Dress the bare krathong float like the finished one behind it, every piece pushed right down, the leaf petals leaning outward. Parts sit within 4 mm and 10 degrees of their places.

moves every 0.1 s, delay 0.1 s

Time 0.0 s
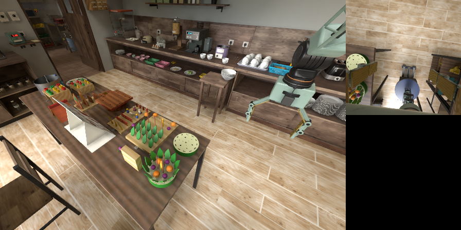C540 R616622372500600500580500441176e582464286

hold
B501500504
B504500514
B508500528
B512500542
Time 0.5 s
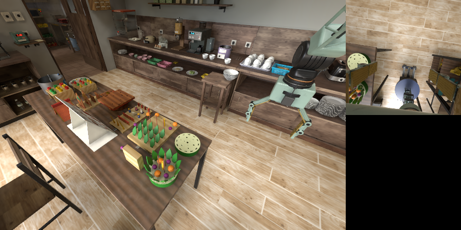C540 R616622372500600500580500441176e582463286

B516499555
B519498565
B521498572
B522497577
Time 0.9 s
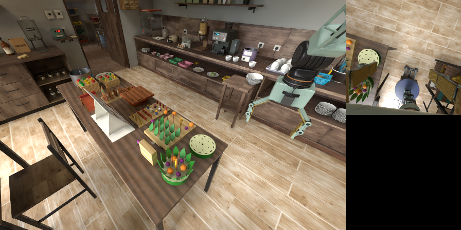C540 R616622372500600500580500441176e582464286

B522495580
B521494580
B519494576
B516493569
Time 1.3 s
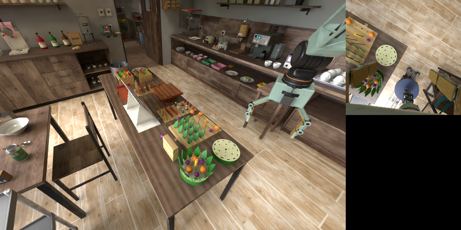C540 R616622372501600499580499441176e582464287

B514493560
B511495549
B508496536
B504497522
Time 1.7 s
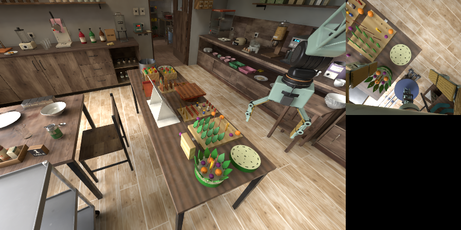C540 R616622372501600499580499441176e582464287

hold
hold
hold
hold
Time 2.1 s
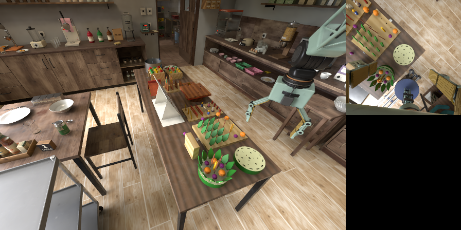C540 R616622372500600500580500441176e582464286

hold
R496494503500501500460
R491490506500502500460
R480494514500503501460
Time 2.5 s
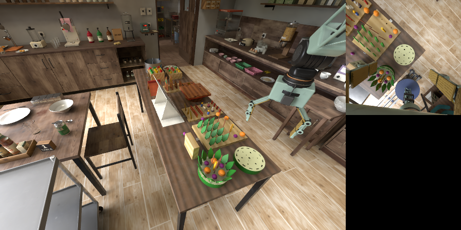C540 R615621373500600500580500440176e581463286

R470505521499505501460
R460517529499507502460
R454524533500509502460
R453529533500510503460
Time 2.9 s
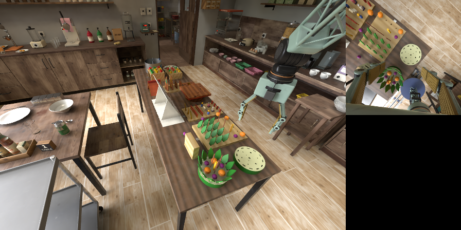C540 R600625383498600499573500432117e575467295

R452531534500511503460
R453532534500512504460
R453533533501512504460
R455534532501513504467
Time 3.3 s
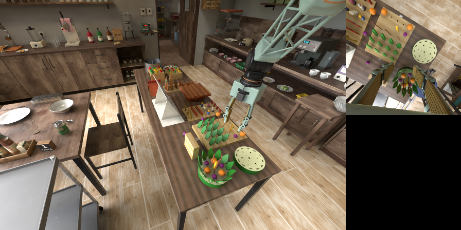C540 R583636395495600497563501422067e571475307

R455534532500513504500
R454534533500513504500
R454535533500513504500
R454534532500513504500
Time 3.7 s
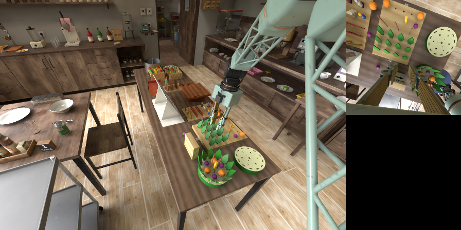C540 R562651410491600496545500411041e561490325

R455535533500512504500
R454535533501511504500
R455534532501511503500
R456532530501510503500
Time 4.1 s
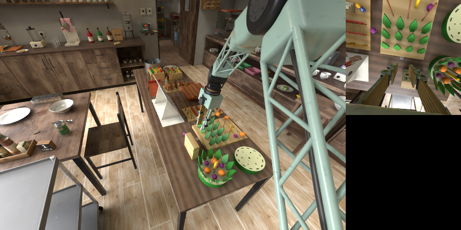C540 R543665423487599495530499405041e553504338

R460531528501509503500
R467527523501507503500
R475525518501505502500
R486525510
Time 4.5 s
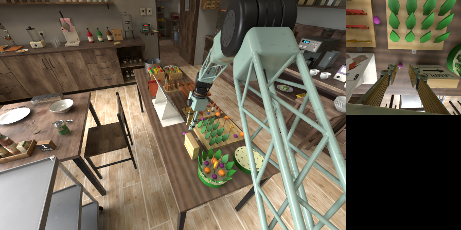C540 R530675432485599495521498402041e547515345

R494526504502502502500
R498523500
R499516499
R500508500
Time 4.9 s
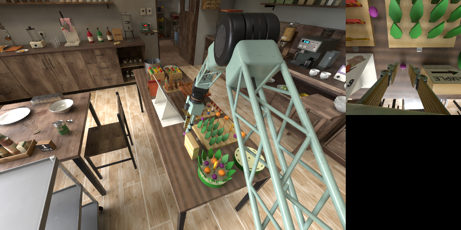C540 R527686434483599496519499402041e545523350

R501504500
R501502500
hold
hold
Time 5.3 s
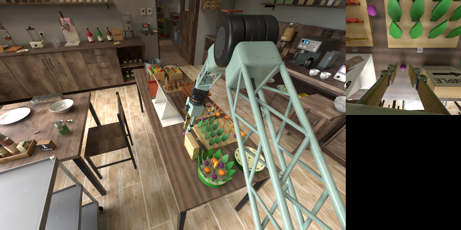C540 R527687434483599497519500402041e545523350

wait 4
R498510500
R496520499
R495524499
R497518499500500500483
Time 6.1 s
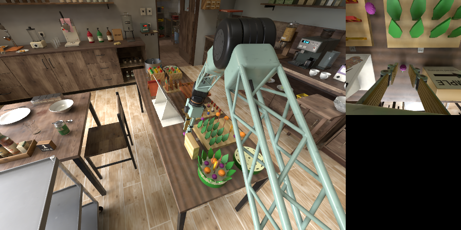C540 R526692433483599496519500402041e544527352

R498510500
R499507500
hold
hold
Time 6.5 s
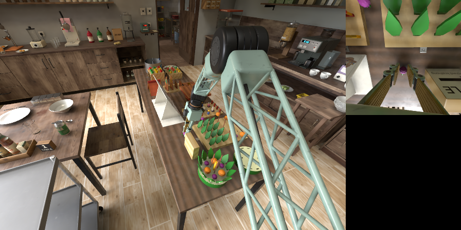C540 R526696433483599496519500402026e544529353

hold
R500489500500500500497
R500477500500499500500
R503467498501495501500
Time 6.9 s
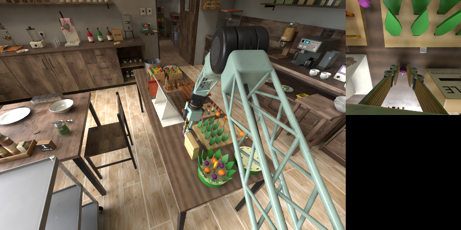C540 R526695433483598496519500402026e544528353

R507467496502489503500
R516468492504483506500
R524469488505479508500
R529474486506476510500
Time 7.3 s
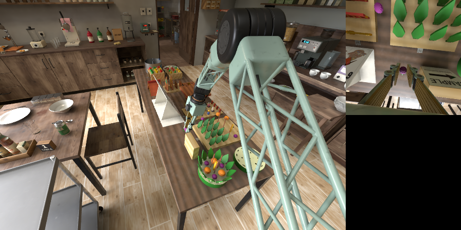C540 R530680431479598498536506407026e551515346

R530478486506475510500
R530483485507475510500
R530485485508475509500
R530488485509475509500
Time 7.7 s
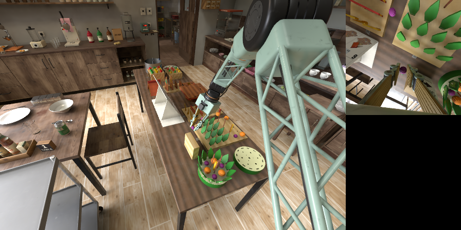C540 R542671425467594499564522426026e564509341

R530490485509475509500
R530490485510475509500
R530491485512475510500
R529493486513475510500
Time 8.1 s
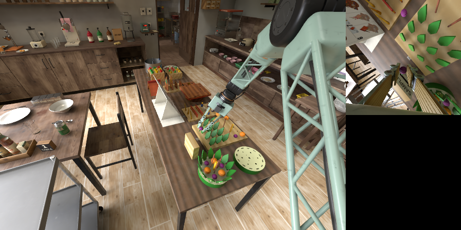C540 R554667419456590500581540457026e577507337

R530494486514475510500
R530495485515475509500
R531496484516475509500
R531496484518475510500
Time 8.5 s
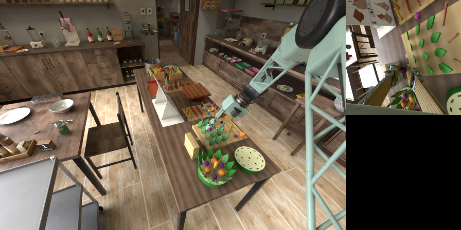C540 R566665413444583501583556497026e591509335

R532497484519475510500
R533499484520476510500
R533501484521476510500
R535501483522477510500
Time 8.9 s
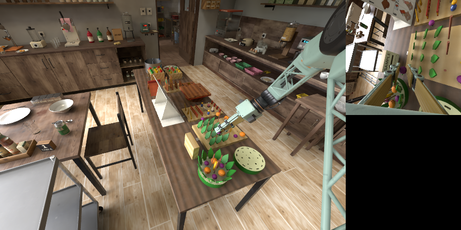C540 R580663406433574502568560541026e606514332

R536502482523477510500
R537504481525478511500
R538506481526478511500
R541509480527479511500
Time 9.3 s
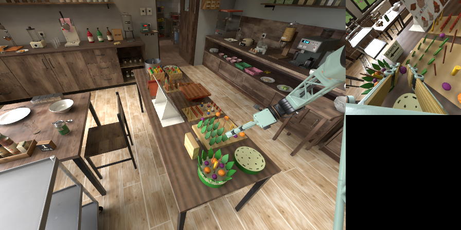C540 R595664399423563502541547578026e623523330

R542512479527480510500
R541516479526483510500
R536519481524486509500
R527523486519489507500
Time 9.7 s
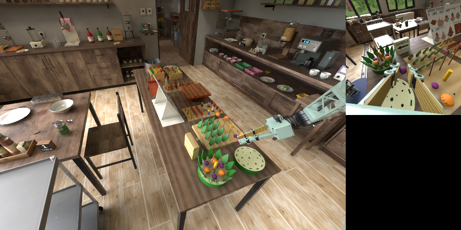C540 R611669391414551502513516598026e641537327

R517525492513492504500
R507522497507496502500
R501517499
R499510500
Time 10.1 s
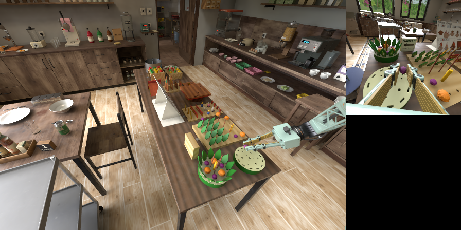C540 R618678387411545502503500600026e647549328

hold
R500501500
hold
hold
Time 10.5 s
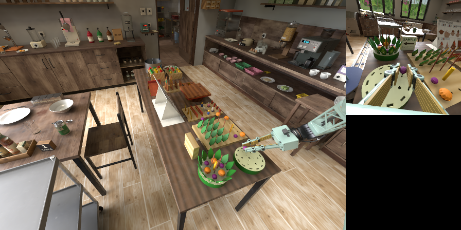C540 R618680387411546503503500600026e647549328

hold
hold
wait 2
R500503500
R499506500
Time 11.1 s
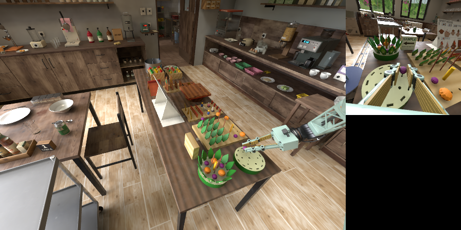C540 R618680387411546503503500600026e647549328

R499508500
R499509500
R500510500
R500511500
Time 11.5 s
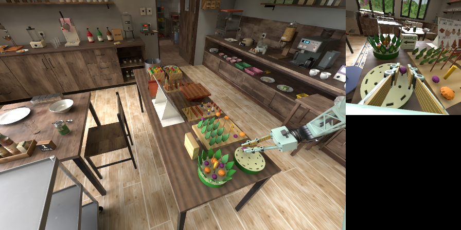C540 R617684387411546503503500600026e647552329

R500508500
R500506500
hold
hold
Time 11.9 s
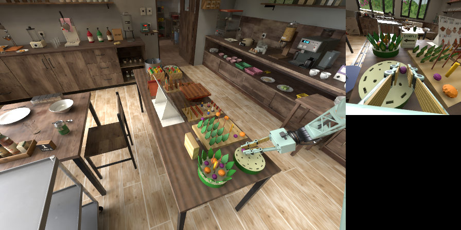C540 R617687388411546502503500600026e648554330

hold
R500500500500500500509
hold
hold
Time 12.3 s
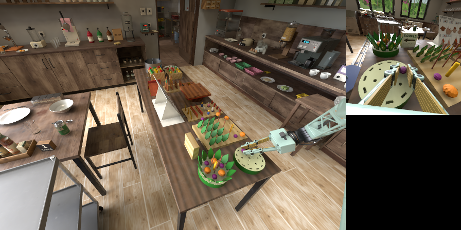C540 R617687387411546503503500600030e648554329

hold
hold
hold
R503490499
R505479499
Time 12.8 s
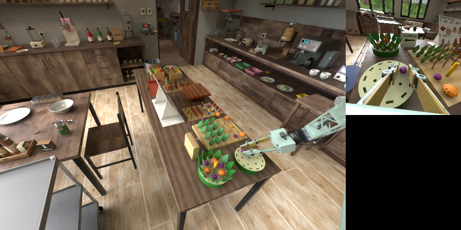C540 R618686387411546503503500600035e648553329

R506472500500500498500
R505475503499500496506
R503481510499500491500
R500488518498501486500
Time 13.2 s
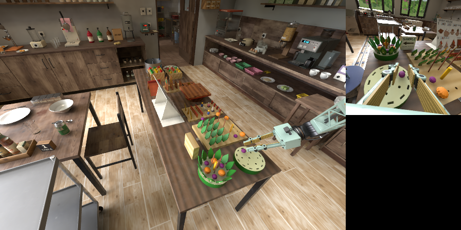C540 R620676389414551503504501600037e645543327

R496494527497501478500
R494498533495502472500
R493500537495503467500
R494502537496504464500
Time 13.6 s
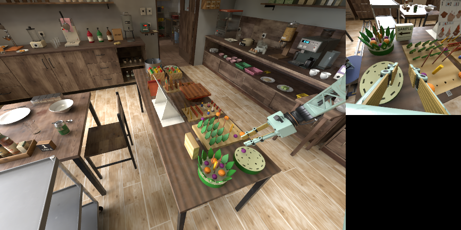C540 R618674399432573501507504600041e633531329

R494502537497504463500
R494502536498504463500
R495504535499504467500
R495505531500503473500
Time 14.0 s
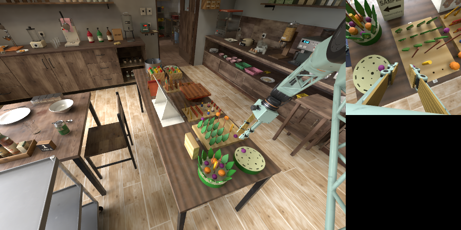C540 R616676415476597500515504599041e603514335

R496509523500503479500
R497513516500502483500
R499514508501501489500
R500513503
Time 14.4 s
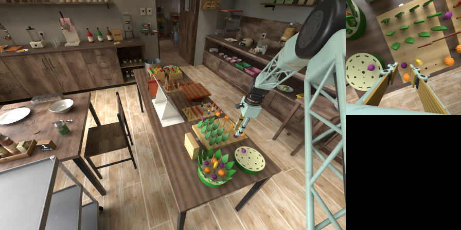C540 R615680422498600499518501598041e591515340

R501509500
hold
hold
hold
